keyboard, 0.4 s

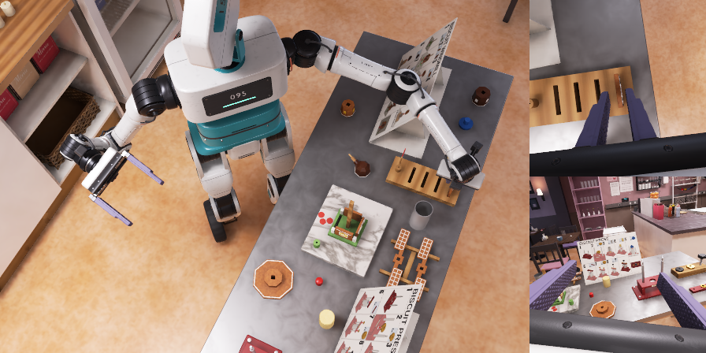R -425 1330 637, 79 16 -60, -62 26 -74, 128. L 498 1623 815, 15 94 31, 90 0 -43, 25. Base. Camera 1725, -6 88 47, 100 7 0

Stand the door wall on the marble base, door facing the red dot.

L> d3 f20 w1 x3
